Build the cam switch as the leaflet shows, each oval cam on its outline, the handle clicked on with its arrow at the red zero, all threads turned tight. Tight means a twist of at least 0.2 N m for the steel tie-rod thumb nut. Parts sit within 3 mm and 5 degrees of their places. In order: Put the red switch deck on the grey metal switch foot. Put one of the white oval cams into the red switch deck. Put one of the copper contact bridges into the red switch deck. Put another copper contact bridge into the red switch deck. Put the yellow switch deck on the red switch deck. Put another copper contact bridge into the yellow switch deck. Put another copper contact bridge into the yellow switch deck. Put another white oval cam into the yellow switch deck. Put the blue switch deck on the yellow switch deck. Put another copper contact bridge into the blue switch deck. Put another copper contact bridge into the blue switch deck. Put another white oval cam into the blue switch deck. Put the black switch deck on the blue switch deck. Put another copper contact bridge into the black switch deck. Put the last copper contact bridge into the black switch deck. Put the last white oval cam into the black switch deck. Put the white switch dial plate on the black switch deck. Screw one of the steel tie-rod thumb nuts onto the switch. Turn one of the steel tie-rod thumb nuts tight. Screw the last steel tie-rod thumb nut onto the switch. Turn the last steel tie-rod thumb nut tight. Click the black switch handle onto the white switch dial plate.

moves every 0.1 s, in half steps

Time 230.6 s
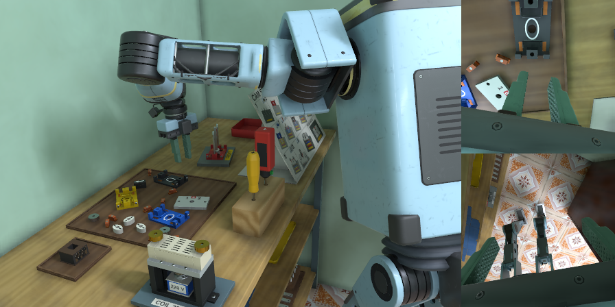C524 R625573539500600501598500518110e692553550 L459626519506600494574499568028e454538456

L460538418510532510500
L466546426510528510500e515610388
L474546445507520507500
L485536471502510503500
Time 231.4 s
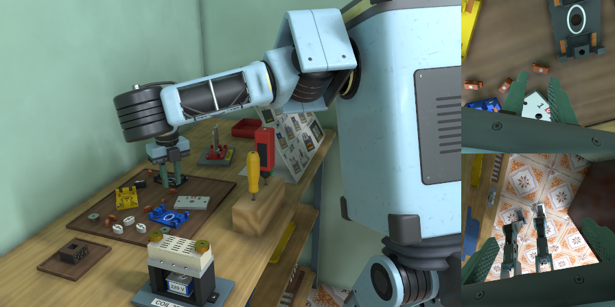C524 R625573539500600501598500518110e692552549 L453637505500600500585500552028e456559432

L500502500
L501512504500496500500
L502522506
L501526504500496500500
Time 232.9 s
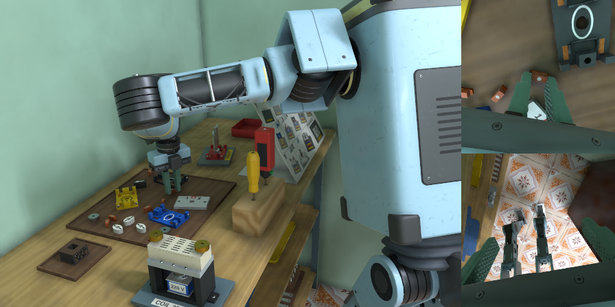C524 R625573539500600501598500518110e692552549 L453642506500600500584500555019e455555436

L501470502
L503454508500502500500
L507444517500506500500
L520444542500514500500
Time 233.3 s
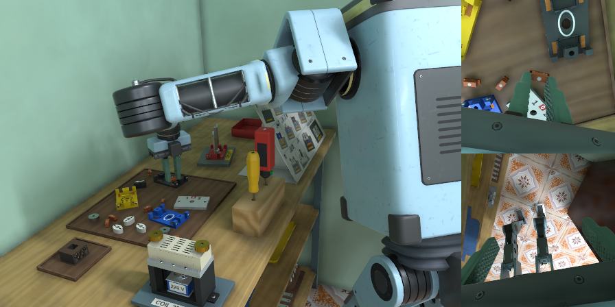C524 R625573539500600501598500518110e692552549 L454632509500600501585500552019e455558434

L533450572500522500500e483410587
L540456596498528501500e489382624
Re497504502 L546462609497534499500e506394639
L550464611499534498500
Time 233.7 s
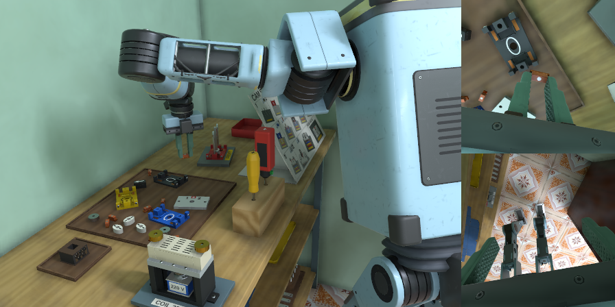C524 R625573539500600501598500518110e692553550 L463623530500600499595500532019e454537457

L552462615502534499500
L552466610500534500500
L550464611500534500500
L549464610502534499500
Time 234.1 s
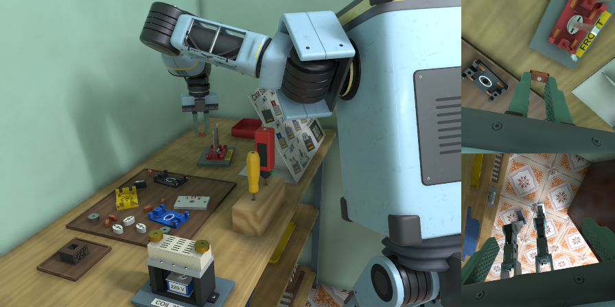C524 R625573539500600501598500518110e692553550 L474615554500600499600501507019e463527483

Re499500498 L547468606502534499500e549502588
L540478594500530500500e546516580
L535496578500524500500e543518565
L521522548500514500500e531520544
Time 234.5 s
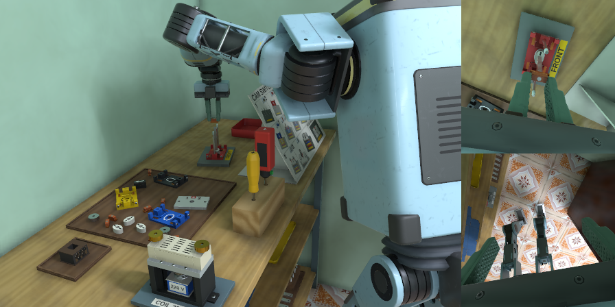C524 R625573539500600501598500518110e692553550 L482612573500600499599500487019e473528501

L508542519500506500500
L501556504
L498564501
L498564501
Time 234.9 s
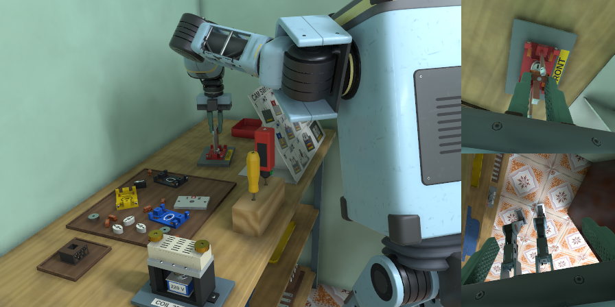C524 R625573539500600501598500518110e692553550 L482625574500600499599500485019e476535506

L500562500
L500552500
L500538500
L500518500
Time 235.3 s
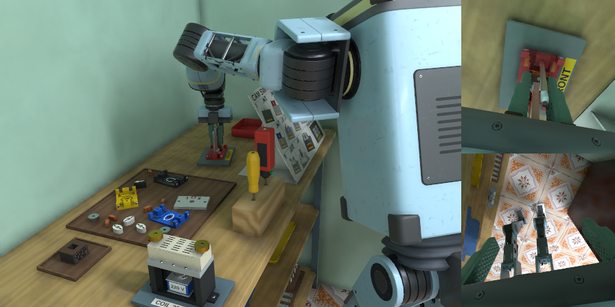C524 R625573539500600501598500518110e692553550 L482635574500600499599500485019e477541508

hold
L500500500
hold
hold
L501502502503500501500
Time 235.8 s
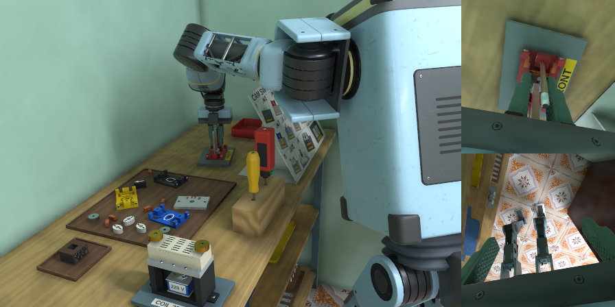C524 R625573539500600501598500518110e692553550 L482635574500600499599500485019e477541508

L499506503
L499508503
L501508504
L502506503
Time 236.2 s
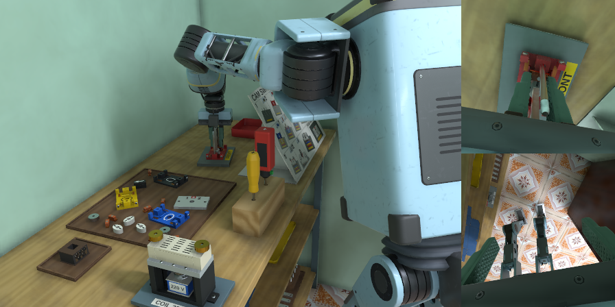C524 R625573539500600501598500518110e692553550 L482636575499600500599501486019e477542509

L501506502
L500506500
L500506500
L500506500
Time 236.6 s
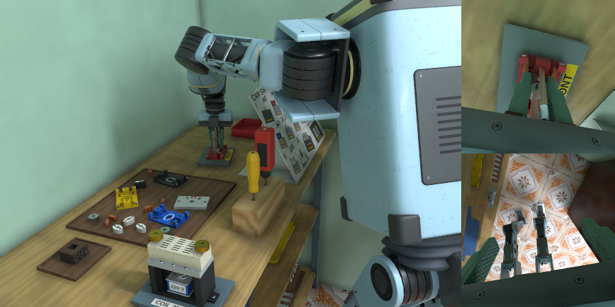C524 R625573539500600501598500518110e692553550 L482638575499600500599501485019e478543509

hold
hold
L500500500500500500504
hold
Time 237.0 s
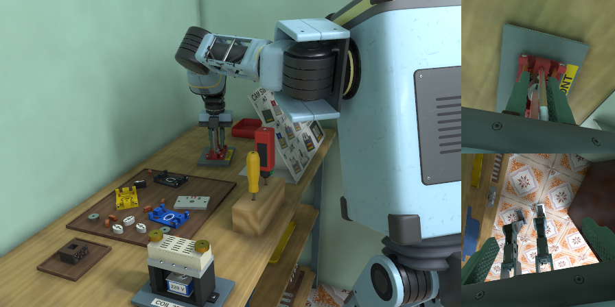C524 R625573539500600501598500518110e692553550 L482638575499600500599501485023e478543509

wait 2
L500498500
L500486500
L499470498
L500450500
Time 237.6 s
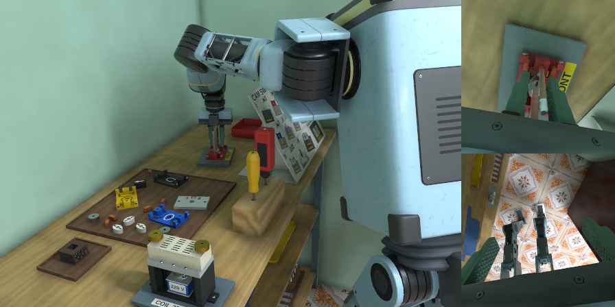C524 R625573539500600501598500518110e692553550 L482635575499600500599501485023e477541508

L500438500
L500432500
L499432498
L500432500
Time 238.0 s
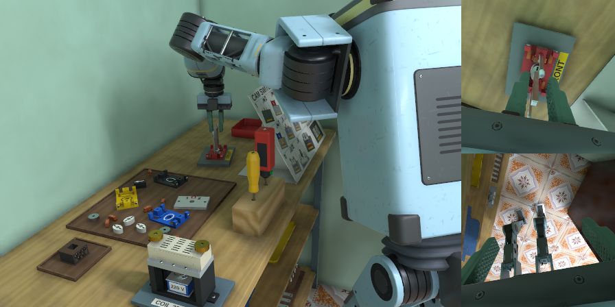C524 R625573539500600501598500518110e692553550 L482621575499600500599501486023e475533505

L497436495
L487452475500494500500
L475474449500486500500
L458498422500478500500
